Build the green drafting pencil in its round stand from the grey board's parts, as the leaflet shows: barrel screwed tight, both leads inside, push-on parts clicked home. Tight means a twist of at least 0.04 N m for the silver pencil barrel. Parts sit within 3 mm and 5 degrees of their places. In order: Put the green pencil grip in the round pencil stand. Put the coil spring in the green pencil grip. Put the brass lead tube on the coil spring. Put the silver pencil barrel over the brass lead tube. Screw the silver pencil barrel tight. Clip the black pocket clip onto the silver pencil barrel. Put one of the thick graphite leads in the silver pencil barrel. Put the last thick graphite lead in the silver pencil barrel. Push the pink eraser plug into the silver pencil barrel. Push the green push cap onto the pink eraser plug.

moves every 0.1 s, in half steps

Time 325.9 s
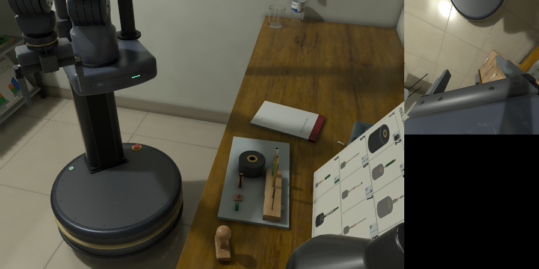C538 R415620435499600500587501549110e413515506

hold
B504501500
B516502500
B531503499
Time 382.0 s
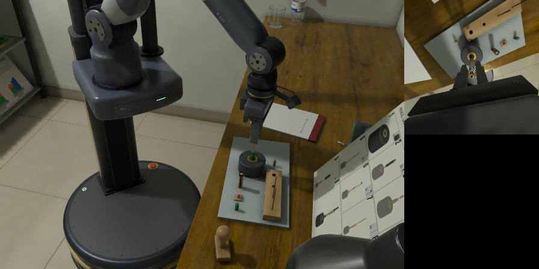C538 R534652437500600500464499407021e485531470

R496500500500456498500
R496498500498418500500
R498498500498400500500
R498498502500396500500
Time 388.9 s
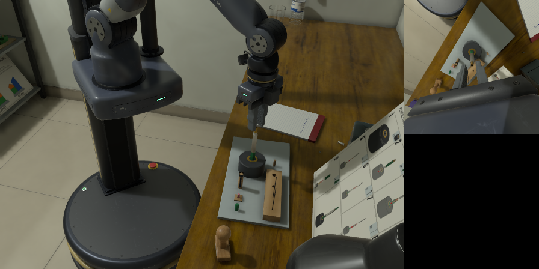C538 R534640436500600499574501567022e480527473

R478474464500526500500
R475502454500532500500
R475524454500534500500
R475538458500536500500
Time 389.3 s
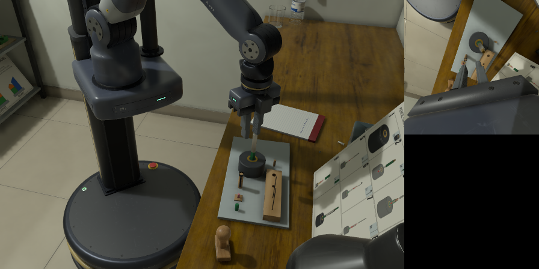C538 R529642427500600499588500547022e478527469

R478544464500536500500
R482552470500536500500
R486556476500534500500
R490558484500534500500
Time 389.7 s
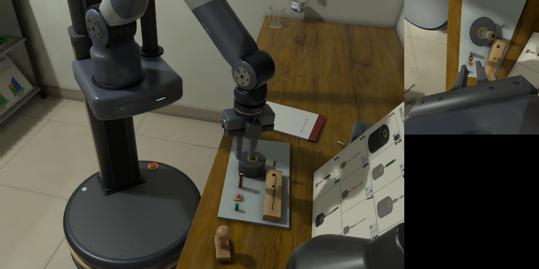C538 R526654420500600500597500522022e481533461

R494554490498532498500
R496544494498524498500
R496532498500518500500
R498516500500510500500
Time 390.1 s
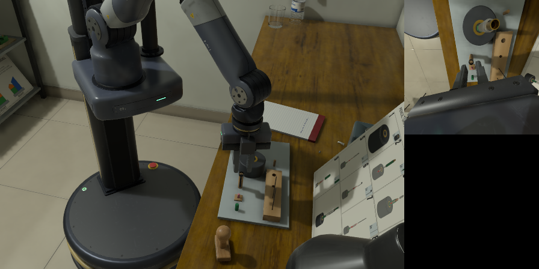C538 R525663419500600500600500505022e485539457

R498504500
hold
hold
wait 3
R498508502
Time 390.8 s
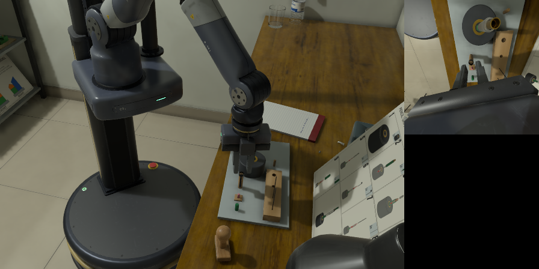C538 R525663419500600499600500505022e485539457

R498518502
R498520500
R498516500
R498508500
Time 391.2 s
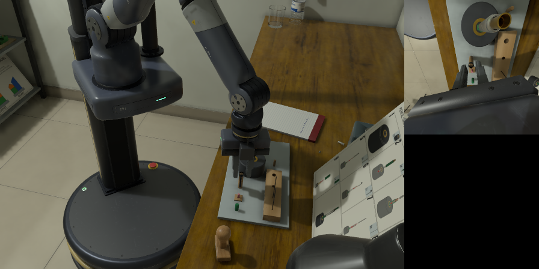C538 R525667419500600499600500505022e486541455

hold
hold
R498498500500500500478
hold
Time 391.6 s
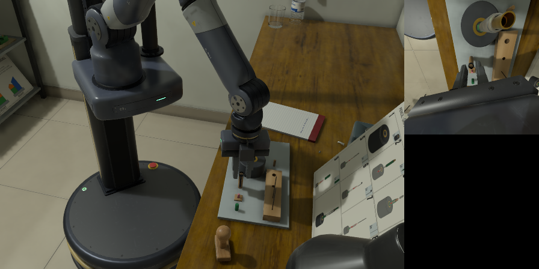C538 R525667419500600499600500505017e487542455

hold
hold
R498498502
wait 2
R498478502
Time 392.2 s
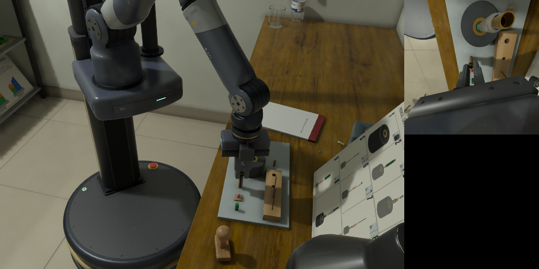C538 R525667419500600499600500505011e487542455

R498456502
R498436502500498500500
R498430502500492500500
R502430506500480500500
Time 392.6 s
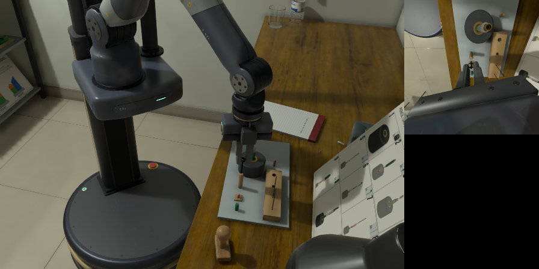C538 R525654420500600499600500510011e482535460

R506436512500468500500
R510440520500462500500
R512442524500462500500
R514444526500464500500
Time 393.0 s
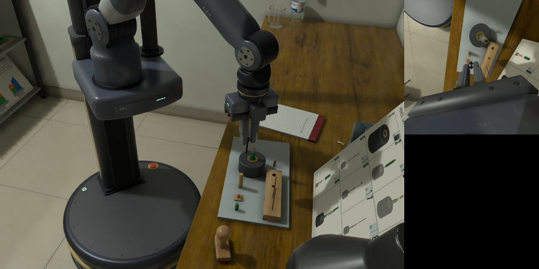C538 R527643423500600499594500533011e478529466

R516446528500462500500
R520450534500462500500
R522454538500462500500
R521468540500464500500
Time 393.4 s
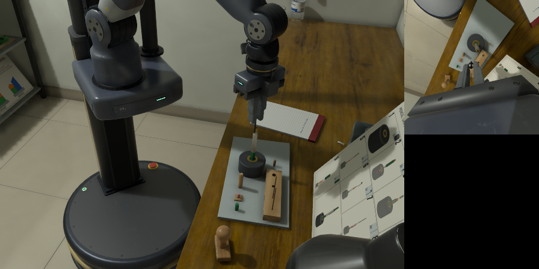C538 R532631431500600498579501561011e476524473

R520486538500468500500
R516516526500474500500
R506544512500482500500
R500550502500490498500
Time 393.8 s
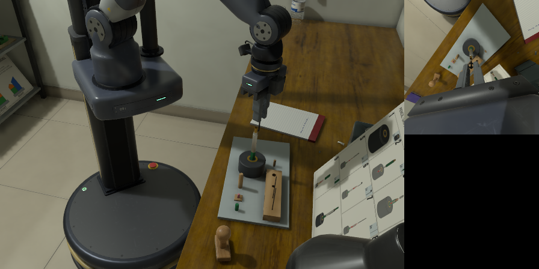C538 R535636436500600499568501574011e478525474

R498538500
R498518500
hold
hold
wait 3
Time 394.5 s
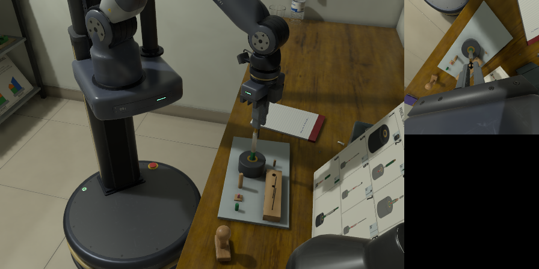C538 R535640436501600498567500574011e480527473

hold
R496506502
R494512504500500502500
R496516502
R498516500
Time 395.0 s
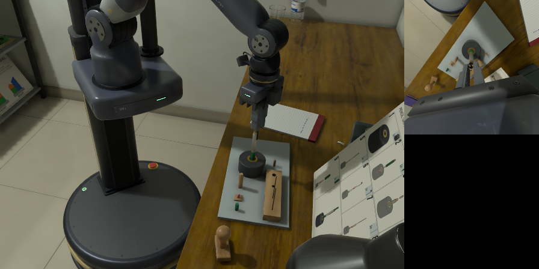C538 R535642436500600498567501574011e481527472

R498516500
R498514502
R498512500
R498508500
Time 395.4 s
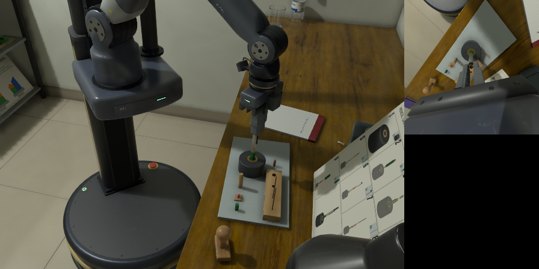C538 R535646436500600498567501574011e483529471

R498506500
R498508500
R498510500
R498510500
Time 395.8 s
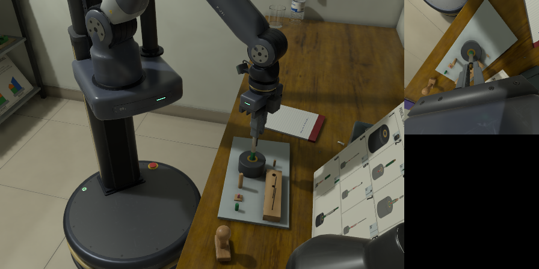C538 R535647436500600498567501574011e484530471

R498516500
R498520500
hold
hold
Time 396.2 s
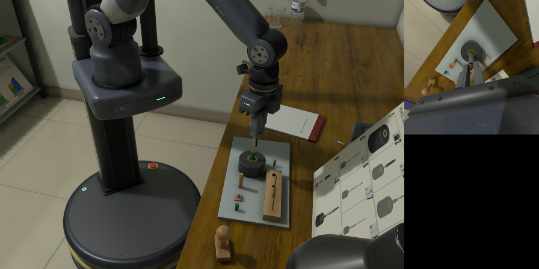C538 R535647436500600498567501574012e484530471

R496510500
R496502502500500500511
hold
R498500500
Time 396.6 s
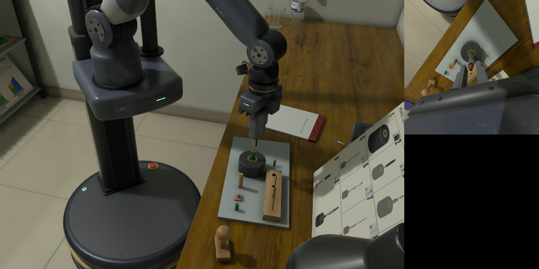C538 R535648437500600499567501574023e484530471

hold
R498494500
R498478500
R498458498500498500490
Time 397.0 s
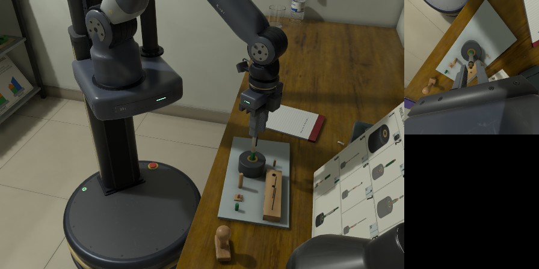C538 R535645436500600498567501574023e483529471

R502448486500490500500
R508450468500480500500
R519472440500472500500
R527498418500466500500
